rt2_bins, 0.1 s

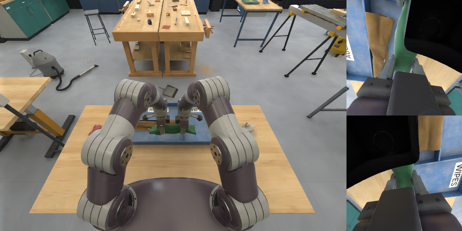R 473 -59 956, 1 0 -100, 100 1 1, 42. L 473 65 957, -1 0 -100, -100 -1 1, 46. Base. Head 0 52. Camera 18 -1 1675, 61 0 -79, 0 -100 0

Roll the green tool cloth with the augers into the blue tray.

0 128 128 128 128 128 128 165 128 128 128 128 128 128 156 130 130 128 128 128
